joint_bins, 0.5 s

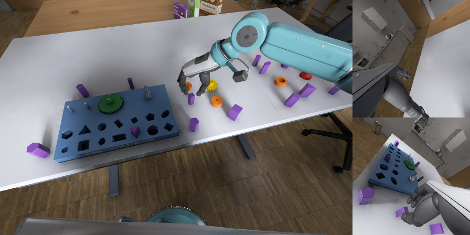R joints 94 31 -82 95 92 -59 -17, 528 -34 66, 0 0 -100, 22 98 0, 25, tips 16 27 124, 21 67 125, 4 67 125. L joints 120 96 -77 126 67 -114 79, 373 516 222, 0 0 -100, -44 -90 0, 96, tips 15 12 123, 21 -106 124, 4 -106 125. Torso joints 206. Camera 182 4 427, 55 3 -83, 5 -100 0

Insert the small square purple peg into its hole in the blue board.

120 129 127 127 124 135 124 21 127 135 128 128 120 128 128 121 128 128 128 128 128 128 128 128 255 128 128 128 128 128 128 128 128 128 128
